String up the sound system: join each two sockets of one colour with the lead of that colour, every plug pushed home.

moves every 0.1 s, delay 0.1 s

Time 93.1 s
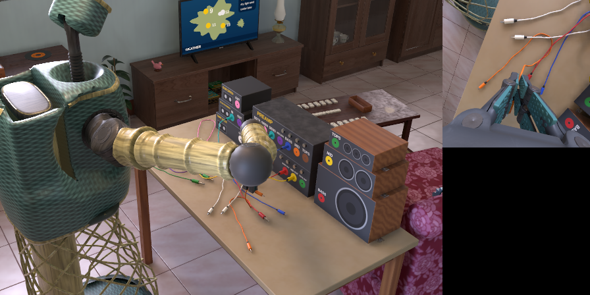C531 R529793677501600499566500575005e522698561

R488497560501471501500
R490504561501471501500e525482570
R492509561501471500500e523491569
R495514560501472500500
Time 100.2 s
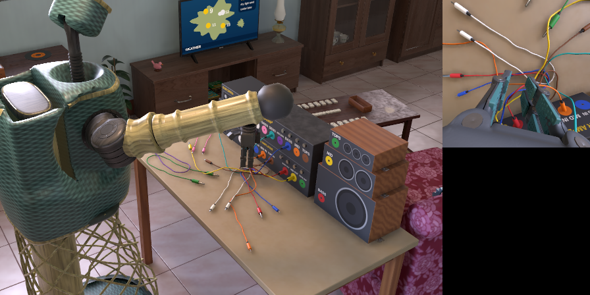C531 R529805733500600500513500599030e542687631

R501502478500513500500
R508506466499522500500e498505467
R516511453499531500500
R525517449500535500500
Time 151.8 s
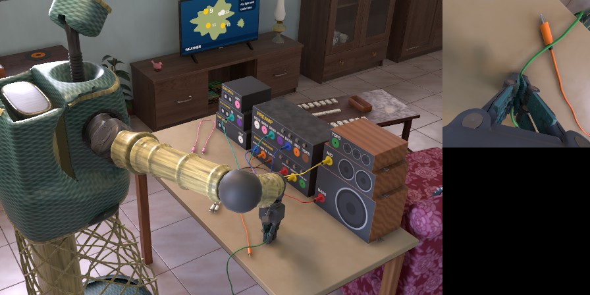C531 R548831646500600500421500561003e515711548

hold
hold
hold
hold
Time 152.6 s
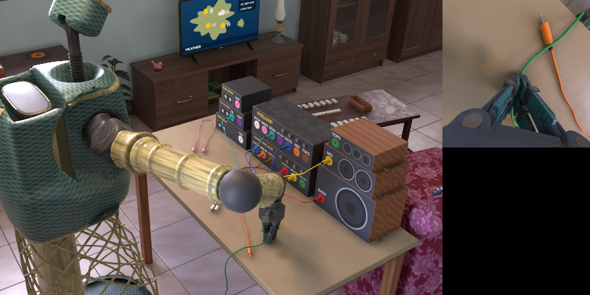C531 R548831646500600500421500561003e515711548

hold
hold
hold
hold
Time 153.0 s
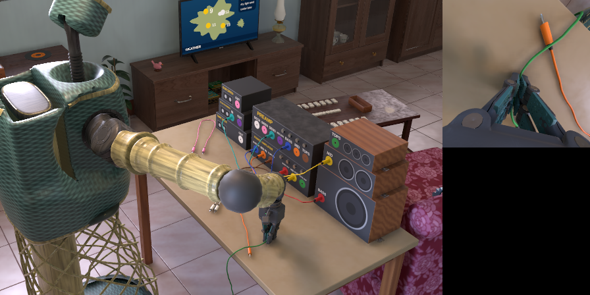C531 R548831646500600500421500561003e515711548

hold
hold
hold
hold
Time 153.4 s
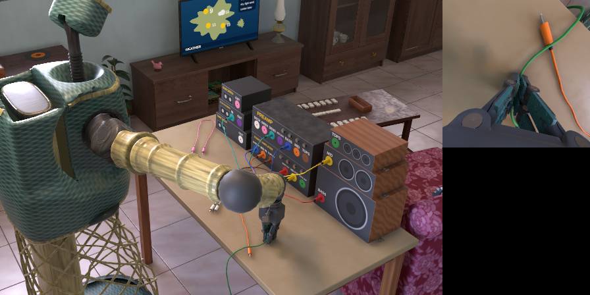C531 R548831646500600500421500561003e515711548

hold
hold
hold
hold
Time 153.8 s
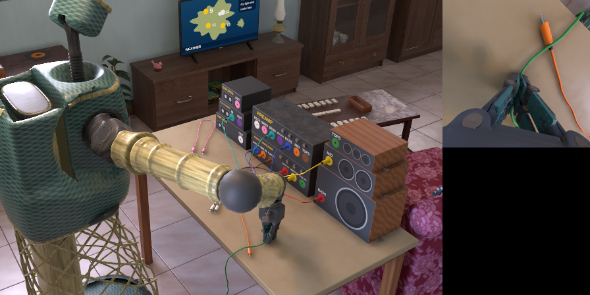C531 R548831646500600500421500561003e515711548

hold
hold
hold
hold
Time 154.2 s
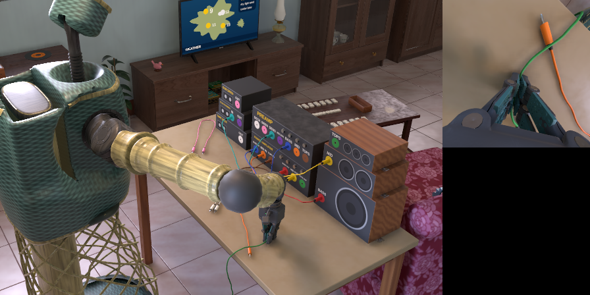C531 R548831646500600500421500561003e515711548

hold
hold
hold
hold
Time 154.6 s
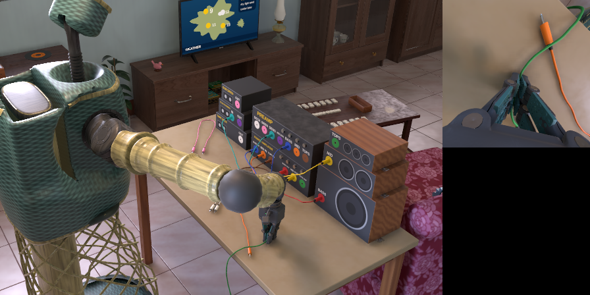C531 R548831646500600500421500561003e515711548

hold
hold
hold
hold
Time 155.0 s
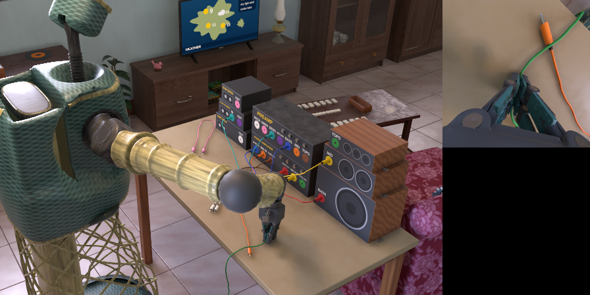C531 R548831646500600500421500561003e515711548

hold
hold
hold
hold
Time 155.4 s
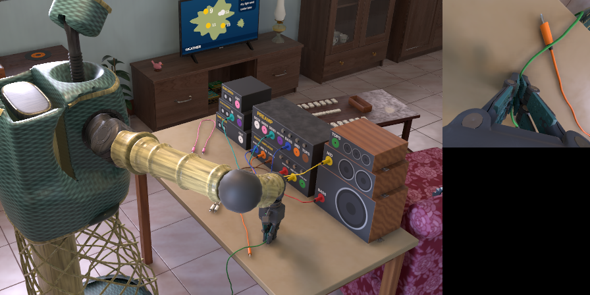C531 R548831646500600500421500561003e515711548

hold
hold
hold
hold
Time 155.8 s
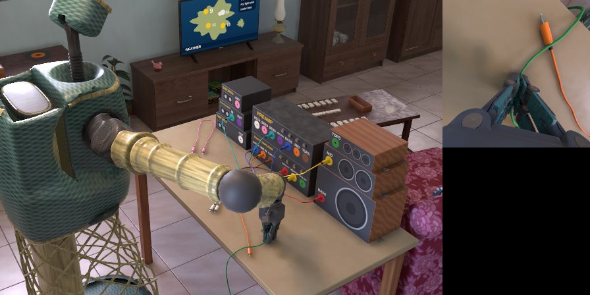C531 R548831646500600500421500561003e515711548

hold
hold
hold
hold
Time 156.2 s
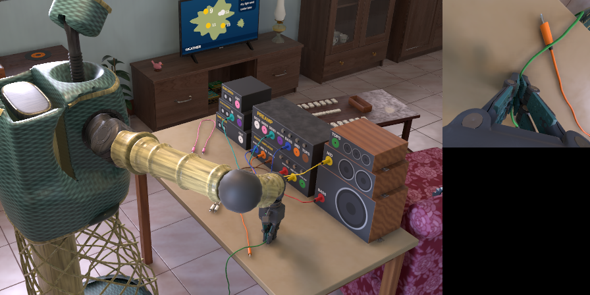C531 R548831646500600500421500561003e515711548

hold
hold
hold
hold
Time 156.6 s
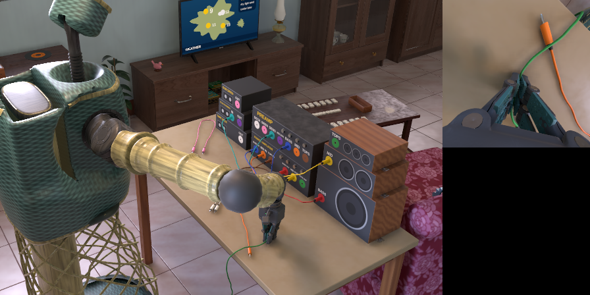C531 R548831646500600500421500561003e515711548

hold
hold
hold
hold
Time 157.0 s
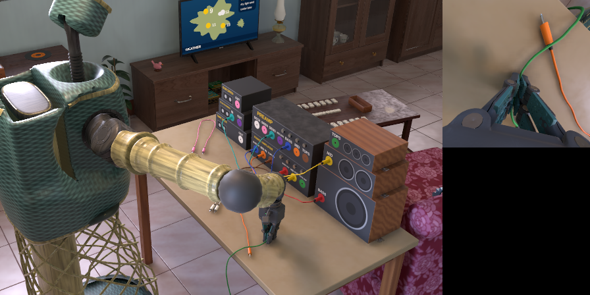C531 R548831646500600500421500561003e515711548

hold
hold
hold
hold
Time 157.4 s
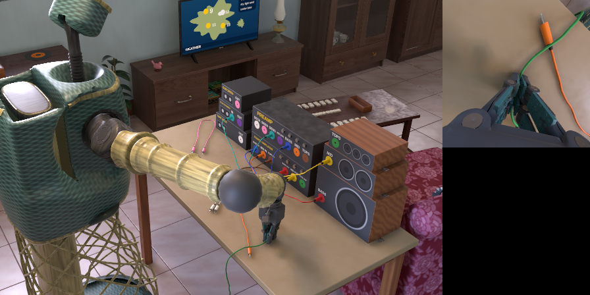C531 R548831646500600500421500561003e515711548

hold
hold
hold
hold
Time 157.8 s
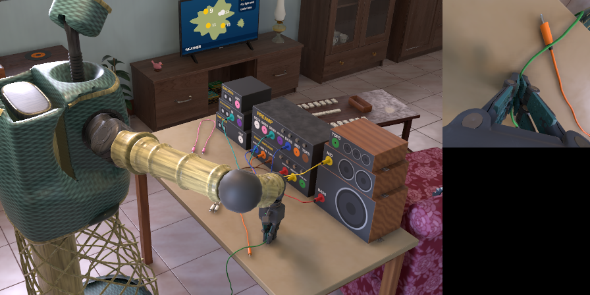C531 R548831646500600500421500561003e515711548

hold
hold
hold
hold
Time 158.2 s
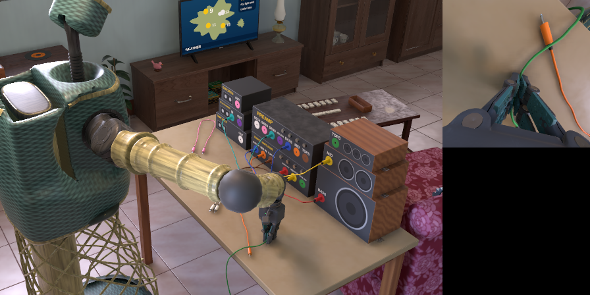C531 R548831646500600500421500561003e515711548

hold
hold
hold
hold
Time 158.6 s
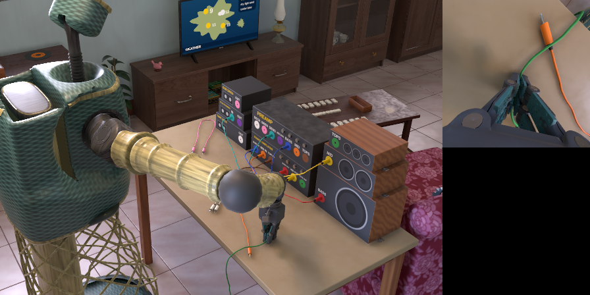C531 R548831646500600500421500561003e515711548

hold
hold
hold
hold
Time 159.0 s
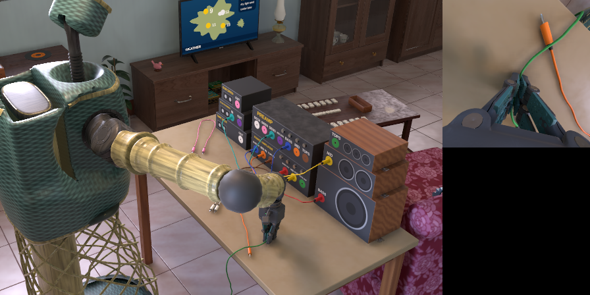C531 R548831646500600500421500561003e515711548

hold
hold
hold
hold
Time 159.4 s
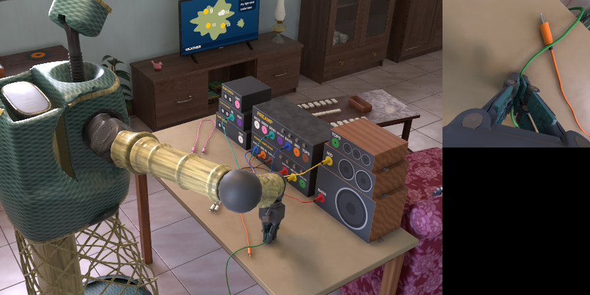C531 R548831646500600500421500561003e515711548

hold
hold
hold
hold
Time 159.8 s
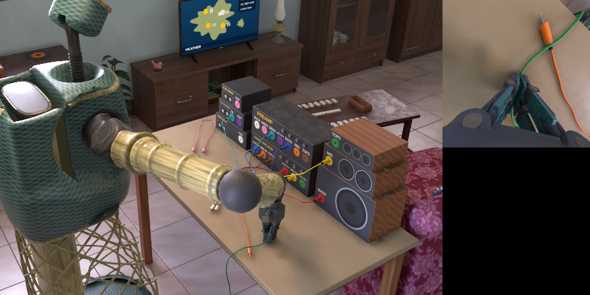C531 R548831646500600500421500561003e515711548

hold
hold
hold
hold
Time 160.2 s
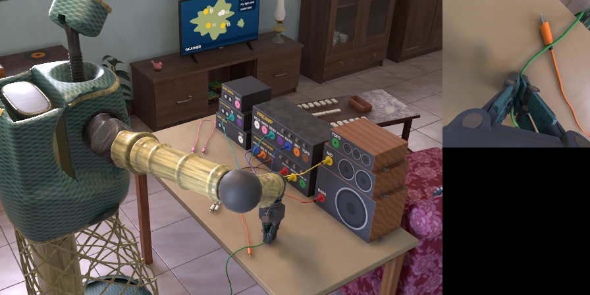C531 R548831646500600500421500561003e515711548

hold
hold
hold
hold
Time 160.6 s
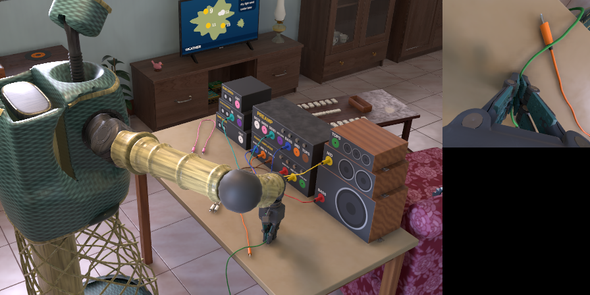C531 R548831646500600500421500561003e515711548

hold
hold
hold
hold
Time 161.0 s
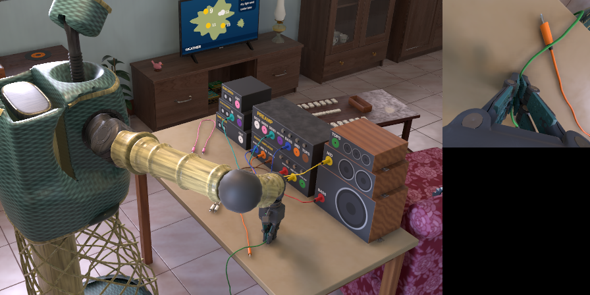C531 R548831646500600500421500561003e515711548

hold
hold
hold
hold
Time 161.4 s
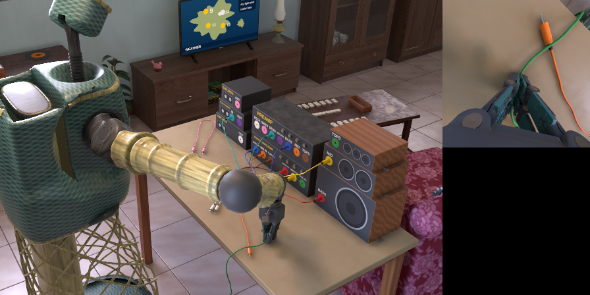C531 R548831646500600500421500561003e515711548

hold
hold
hold
hold
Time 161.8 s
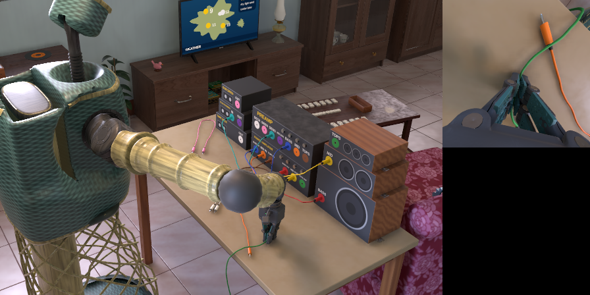C531 R548831646500600500421500561003e515711548

hold
hold
hold
hold
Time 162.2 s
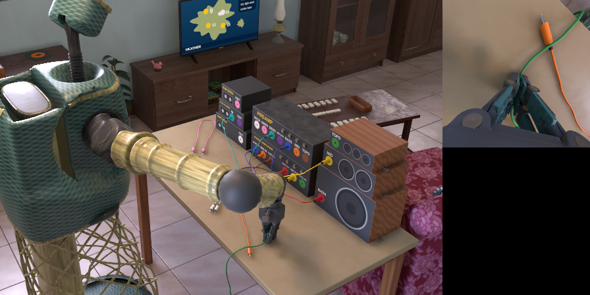C531 R548831646500600500421500561003e515711548

hold
hold
hold
hold
